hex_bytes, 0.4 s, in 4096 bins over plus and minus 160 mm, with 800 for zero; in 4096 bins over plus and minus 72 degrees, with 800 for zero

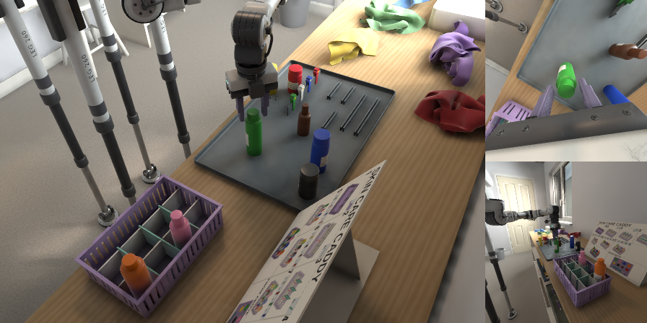R -5 637 764, 0 100 0, 96 0 29, 48. Base. Camera 1554, -3 73 69, 100 5 0

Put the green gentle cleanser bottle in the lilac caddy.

8008008008017FF7F9EDC800800800
